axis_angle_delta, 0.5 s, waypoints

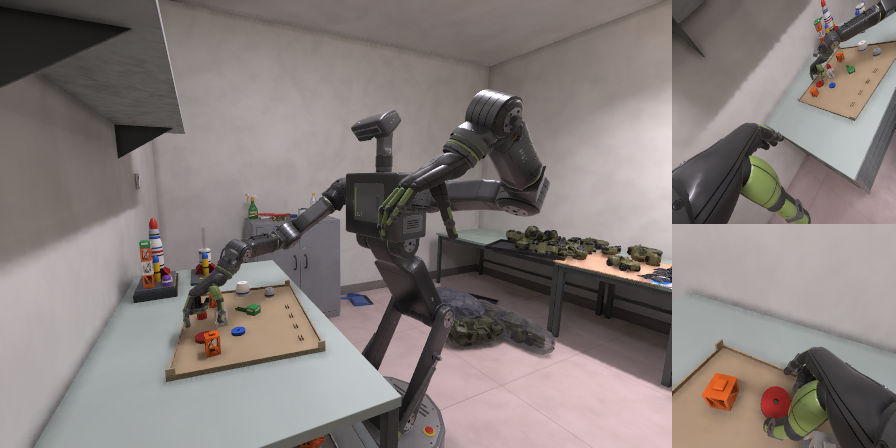R 686 -44 58, 12 38 -92, 95 -30 0, 46, tips 15 5 124, 15 89 125, 6 43 74, -10 40 66, -21 39 60. L 442 501 365, 1 -1 -100, -76 65 -1, 96, tips 15 12 123, 21 -106 124, 4 -106 125, -13 -107 122, -28 -104 102. Base. Camera 873 838 459, -59 -79 -15, -80 60 0

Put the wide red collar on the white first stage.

right position: 0.0 0.0 -4.0; gripper: 4.5; thumb: 0.0 0.0 0.0; index: 0.0 0.0 0.0; middle: 0.0 0.0 0.0; ring: 0.0 0.0 0.0; little: 0.0 0.0 0.0
left position: 0.0 0.0 0.0
base: 0.0 0.0 0.0
